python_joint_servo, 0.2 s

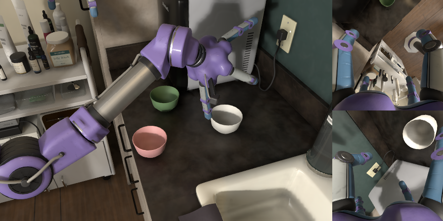R joints 46 22 69 38 -73 -75, 890 -492 214, 80 -10 -59, 8 99 -6, 118, tips 0 -69 179, 146 0 158, 0 69 179, -146 0 158. L joints 95 -23 18 122 148 -151, 725 -43 365, 0 0 -100, -42 -91 0, 195, tips 0 110 179, 110 0 179, 0 -110 179, -110 0 179. Camera 272 -867 680, 51 55 -66, 71 -70 -4
right.servo_j([0.797, 0.387, 1.206, 0.671, -1.277, -1.315])
right.gripper.move(0.118)
right.move_thumb(0.000, -0.069, 0.179)
right.move_index(0.146, 0.000, 0.158)
right.move_middle(0.000, 0.069, 0.179)
right.move_ring(-0.146, 0.000, 0.158)
left.servo_j([1.664, -0.407, 0.310, 2.133, 2.582, -2.629])
left.gripper.move(0.195)
left.move_thumb(0.000, 0.110, 0.179)
left.move_index(0.110, 0.000, 0.179)
left.move_middle(0.000, -0.110, 0.179)
left.move_ring(-0.110, 0.000, 0.179)

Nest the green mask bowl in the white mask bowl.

right.servo_j([0.788, 0.424, 1.243, 0.861, -1.432, -1.417])
right.move_index(0.147, 0.000, 0.157)
right.move_ring(-0.147, 0.000, 0.157)
left.servo_j([1.663, -0.407, 0.311, 2.132, 2.583, -2.630])
